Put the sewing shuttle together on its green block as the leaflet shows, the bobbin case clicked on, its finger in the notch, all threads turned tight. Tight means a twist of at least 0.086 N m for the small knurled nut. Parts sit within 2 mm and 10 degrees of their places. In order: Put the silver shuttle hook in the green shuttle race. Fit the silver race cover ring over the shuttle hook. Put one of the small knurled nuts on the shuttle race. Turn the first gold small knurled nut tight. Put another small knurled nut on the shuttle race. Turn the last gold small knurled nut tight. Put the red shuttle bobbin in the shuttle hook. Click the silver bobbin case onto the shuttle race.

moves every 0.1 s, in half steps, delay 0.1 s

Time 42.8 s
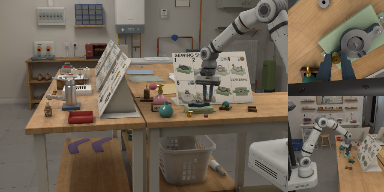C513 R579601667501600500411501546016e627493604

R500498500501622502500
R500498500499622503500
R500498500499622503500
R500498500500622500500
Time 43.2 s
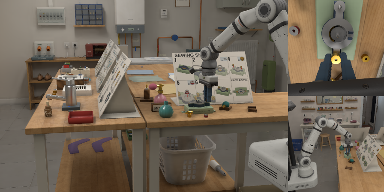C513 R579601668500600500492500600016e627493604

R500498500500614500500
R500498500500574500500
hold
hold
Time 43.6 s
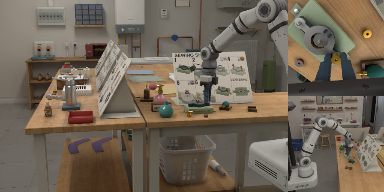C513 R579601668500600500553500585017e627493604

hold
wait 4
R500498500500516500500
R500498500500528500500
R500498500500522500500
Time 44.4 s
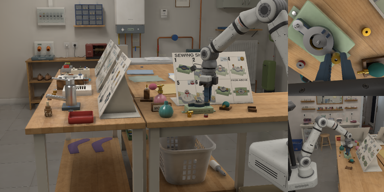C513 R579601668500600500560500580017e627493604

hold
hold
R500498500500500500510
hold
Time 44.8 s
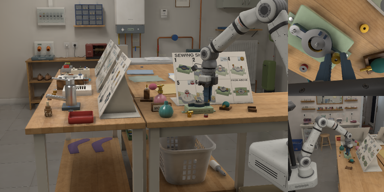C513 R579601668500600500565500576016e627493604

hold
hold
hold
hold
R502482499500496500500
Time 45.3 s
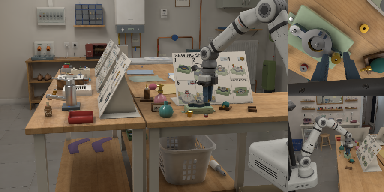C513 R579601668500600500565500576026e627493604

R501466502500486500505
R502458508500458500500
R502464517500430500500
R504472530500416500500
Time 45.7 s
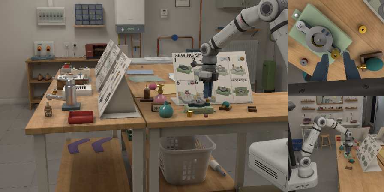C513 R579594669500600500547500588031e629491603

R505482536500414500500
R505492538500414500500
R505498538502412499500
R505502538502412499500
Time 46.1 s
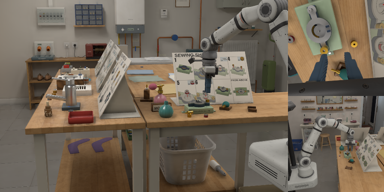C513 R580591676500600500485500599031e629493607

R505508538502412499500
R504518534500412500500
R503526528500412500500
R502532521502414499500
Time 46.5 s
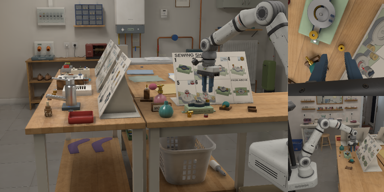C513 R581594684500600500428500570031e627497612

R501536515502414499500
R500538509500414500500
R501538506500418500500
R502530504500436500500
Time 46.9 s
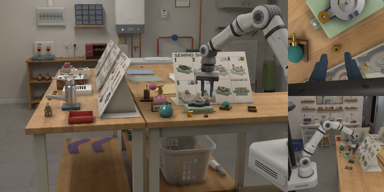C513 R581602687500600500401500514031e625500616

R500522500502458499500
R500512500502478499500
R500504500500492500500
hold
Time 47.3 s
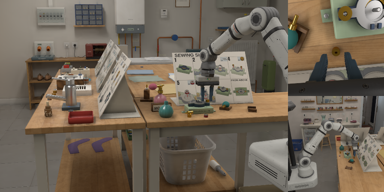C513 R582606687500600500401500486031e625501617

hold
hold
R499510498
R500520500
R500526500
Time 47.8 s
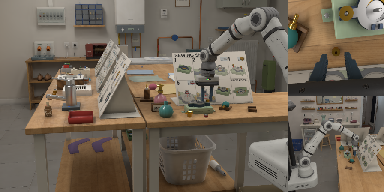C513 R582607687500600500401500486031e625502618

R500526500
R500524500
R500518500
R500510500
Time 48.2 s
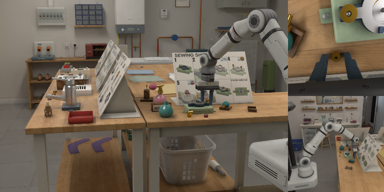C513 R581613687500600500401500486031e623504620

hold
hold
R500498500500500500468
hold
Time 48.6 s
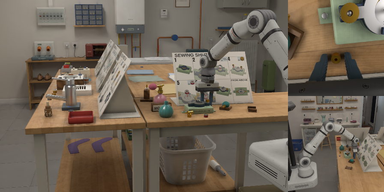C513 R581614687500600500401500486031e623504620

hold
hold
hold
hold
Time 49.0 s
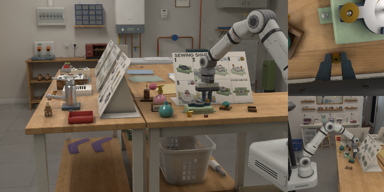C513 R581613687500600500401500486017e623504620

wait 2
R500484500500494500500
R500468500500482500500
R499450498500458500500
R499440498500434500500
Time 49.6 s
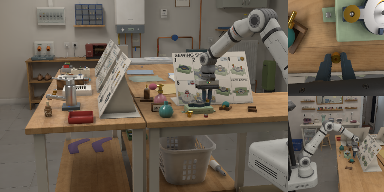C513 R581607687500600500404500471017e624502618

R498436496500420500500
R497436495500416500500
R494438492502416499500
R491440491502416499500
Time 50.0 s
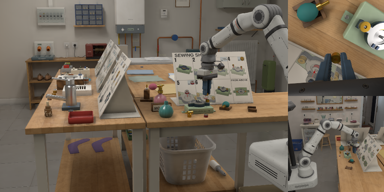C513 R581594686500600500438500422017e627498613

R489444487500414500500
R487446487500414500500
R482450482500416500500
R478452478502416499500
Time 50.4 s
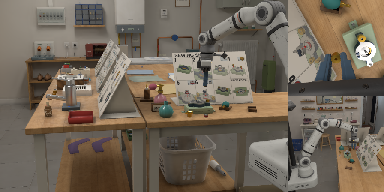C513 R577582683500600500496500400017e628495609

R475462472502414499500
R469470469500414500500
R464480464500414500500
R461492462500416500500
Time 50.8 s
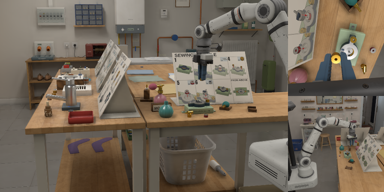C513 R571576677500600500556500417017e627493605

R460504460500416500500
R461514462500414500500
R465524466500414500500
R467534470500416500500
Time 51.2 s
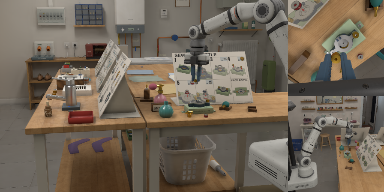C513 R563577670500600500591500459017e624493603

R474546475500416500500
R478554479501416502500
R487558487501420502500
R492556493502426499500
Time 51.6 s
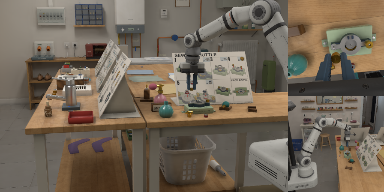C513 R558589665500600500596500527017e619495603

R496544496502444499500
R499526498500464500500
R502512499500482500500
R500506500
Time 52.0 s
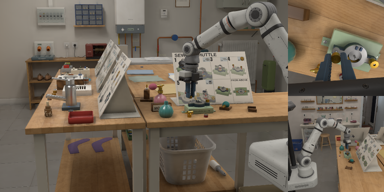C513 R557596664500600500584500554017e617497604

R500502500
hold
hold
R500506500
R502516499
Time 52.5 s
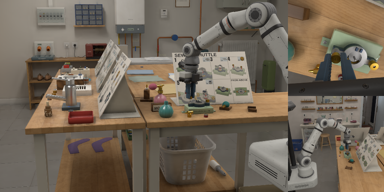C513 R557597664500600500584500554017e617497604

R500520500
R500518500
hold
hold
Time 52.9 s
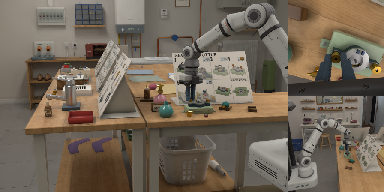C513 R557601664500600500584500554017e616498605

R500500500
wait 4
R500502500
hold
hold
R500502500501548502500
R500502500499598503500
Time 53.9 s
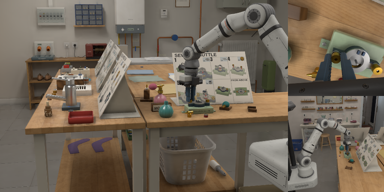C513 R557601664500600500586500551017e616498605

R500502500498618501500
R500502500498618501500
R500502500498620501500
R500502500498620501500
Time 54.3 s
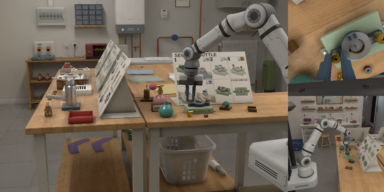C513 R557601664500600500595500469017e616498605

R500502500498620501500
R500502500498620501500
R500502500498620501500
R501502502498620501500
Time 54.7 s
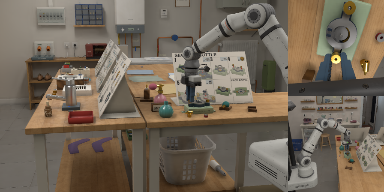C513 R557601664500600500536500407017e616498605

R501502502498620501500
R502502499498618501500
R502502499498618501500
R502502499497620499500
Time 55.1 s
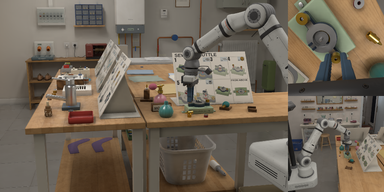C513 R557601664499600501442500419017e616498605

R502502499497620499500
R502500499498620501500
R502500499498620501500
R502500499498620501500
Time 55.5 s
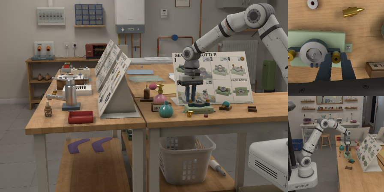C513 R557601664500600500400500493017e616498605

R502500499498620501500
R502500499498620501500
R502500499499618503500
R502500499499618503500
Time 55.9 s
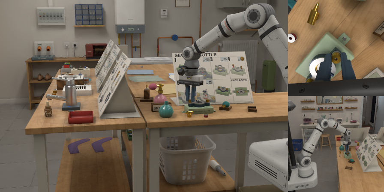C513 R557601664500600500431500573017e616498605

R502500499498620501500
R502500499498620501500
R500500500500620500500
R500500500499612498510
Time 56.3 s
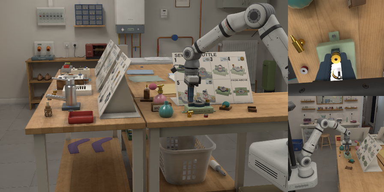C513 R557601664500600500513500599016e616498605

R500500500499570498500
R500500500500526500500
hold
R500500500500492500500
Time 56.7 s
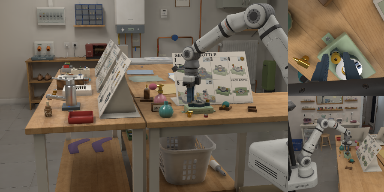C513 R558601664500600500543500590027e616498605

R500500500500450500500
R500500500500404500500
R500498500500382500500
R500500500500380500500
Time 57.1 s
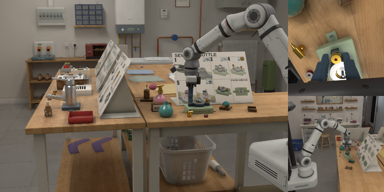C513 R557601664500600500486500599027e616498606

R500500500502380499500
R500500500502378499500
R499498498500378500500
R500500500500378500500
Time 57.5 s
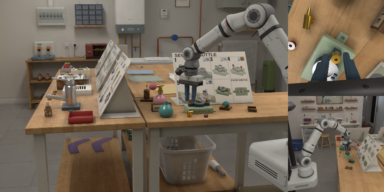C513 R557601664500600500414500552027e616498605

R500500500500378500500
R502500499500378500500
R500500500502378499500
R500500500502380499500
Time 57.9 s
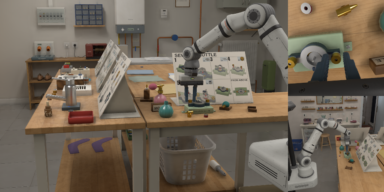C513 R558601664500600500406500465027e616498605

R500498500500380500500
R500498500500378500500
R500500500502378499500
R500500500502378499500
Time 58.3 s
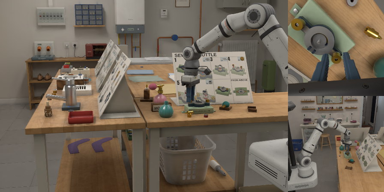C513 R557601664500600500469500405027e616498605

R502500499500378500500
R502500499500378500500
R500500500502380499500
R500498500502388499473
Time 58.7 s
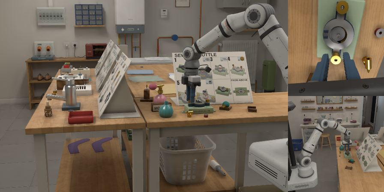C513 R558601664500600500554500416027e616498606

R500500500500428500500
R500500500500472500500
hold
hold
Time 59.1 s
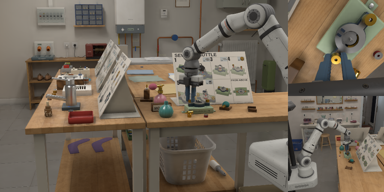C513 R557601664500600500579500438017e616498606

hold
R500498500501510502500
R500498500500550500500
R500498500500594500500
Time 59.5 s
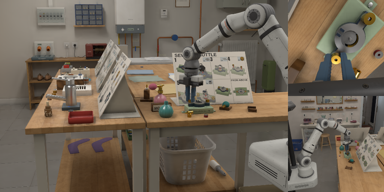C513 R557601664500600500568500427017e616498606

R500498500500616500500
R500498500498622501500
R500498500498622501500
R500498500498622501500
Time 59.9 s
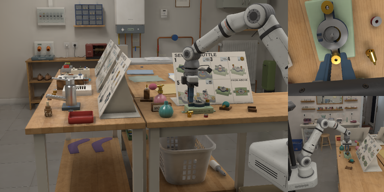C513 R558601664500600500487500401017e616498606

R500498500500622500500
R500498500498622501500
R500498500498620501500
R500498500498620501500
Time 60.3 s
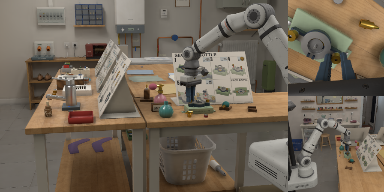C513 R557601664500600500415500448017e616498606

R500498500500622500500
R500498500500622500500
R500498500499622503500
R500498500499622503500
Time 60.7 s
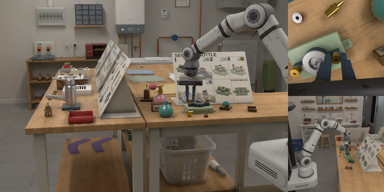C513 R557601664500600500403500523017e616498605

R500498500498622501500
R500498500500622500500
R502498499500622500500
R502498499500620500500
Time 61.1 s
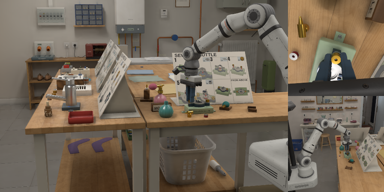C513 R557601664500600500468500595017e616498605

R502498499498620501500
R502498499498614501510
R502498499500572500500
R502498499500526500500
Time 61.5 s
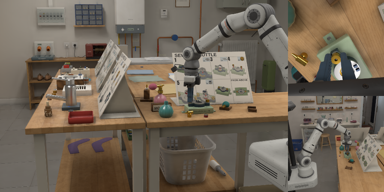C513 R557601664500600500541500591022e616498605

hold
hold
R500500500500500500500
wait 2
R500500500500450500500
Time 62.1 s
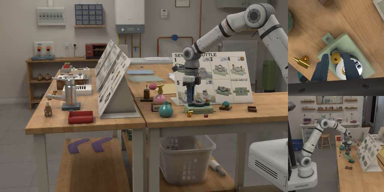C513 R558601664500600500543500590027e616498605

R500500500500400500500
R500500500502380499500
R500500500502380499500
R500498500500378500500
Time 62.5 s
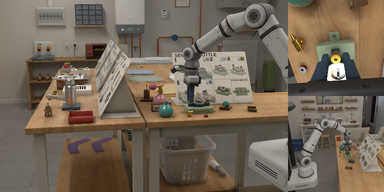C513 R557601664500600500465500594027e616498605

R500498500500378500500
R500500500502378499500
R499500498502378499500
R500500500500378500500
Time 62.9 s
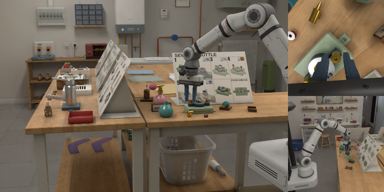C513 R557601664500600500405500531027e616498605

R502500499500380500500
R502500499502380499500
R500498500502378499500
R500498500502378499500
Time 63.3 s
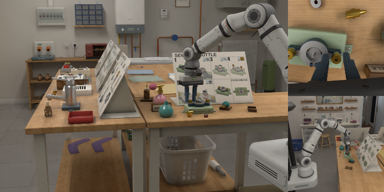C513 R557601664500600500416500445027e616498605

R500500500500378500500
R500500500500378500500
R500500500502380499500
R500500500502380499500
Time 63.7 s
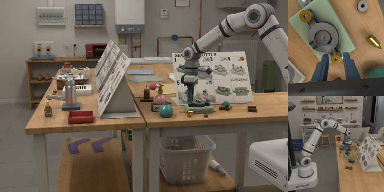C513 R558601664500600500490500400027e616498606

R500500500502378499500
R500500500502378499500
R500500500500378500500
R500498500500378500500
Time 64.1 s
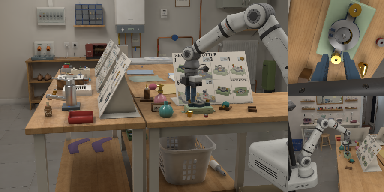C513 R557601664500600500564500423027e616498605

R500500500502388499473
R502500499502428499500
hold
R500498500
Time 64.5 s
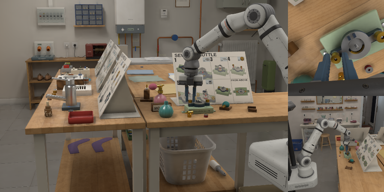C513 R557601664500600500598500478017e616498605

hold
hold
R500498500500508500500
R500498500498550501500
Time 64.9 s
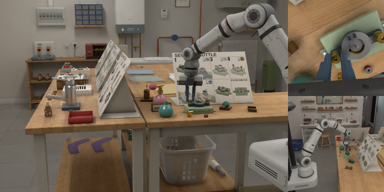C513 R557601664500600500597500475016e616498605

R500498500498594501500
R500498500498616501500
R500498500500620500500
R500498500500622500500
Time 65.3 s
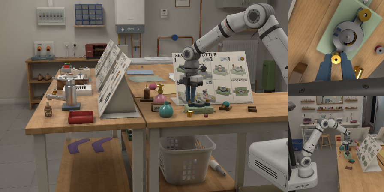C513 R557601664500600500552500415016e616498606

R500498500500622500500
R502498499498622501500
R502498499498622501500
R502498499498622501500
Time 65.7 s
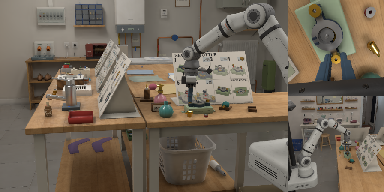C513 R557601664500600500466500406016e616498605

R502498499500622500500
R502498499498620501500
R502498499498620501500
R500498500498622501500
